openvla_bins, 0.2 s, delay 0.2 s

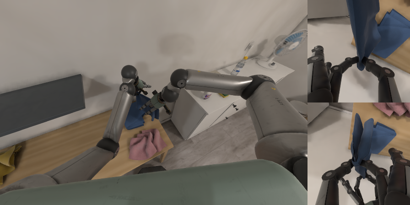R -2 6 662, -31 19 93, -72 59 -36, 4, tips 0 -18 144, 23 78 145, 0 4 143, -23 87 141. L -104 -69 715, 6 30 95, -70 69 -18, 1, tips 0 14 143, 23 -88 141, 0 -5 145, -23 -78 145. Base. Head -6 52. Camera 768, 0 -61 -79

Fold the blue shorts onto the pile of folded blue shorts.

118 122 137 129 133 142 0 128 128 128 128 128 128 128 128 128 128 128 128 126 117 140 127 133 145 1 128 128 128 128 128 128 128 128 128 128 128 128 128 128 128 128 128
